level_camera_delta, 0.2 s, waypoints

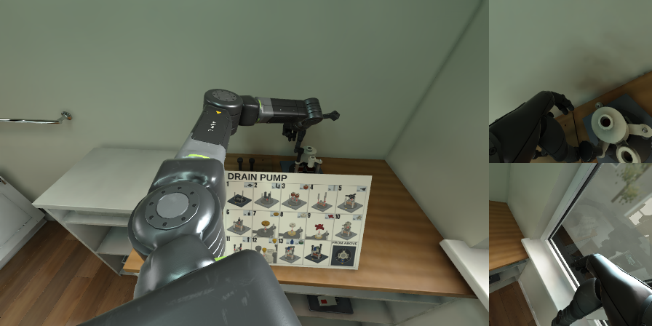R 498 177 -87, 0 100 0, 91 0 42, 96, tips 15 -12 123, 21 106 124, 4 106 125, -13 107 122, -28 104 102. L 215 478 684, 0 100 0, 11 0 -99, 67, tips 7 -2 123, 24 -84 126, 6 -84 125, -10 -40 66, -21 -39 59. Base. Head 65 41. Camera 1486, 0 65 76, 100 0 0

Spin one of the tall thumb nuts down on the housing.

R501500503500500500500 L517501503500500498490t505489501i500500500m500500500r500500500l499500500
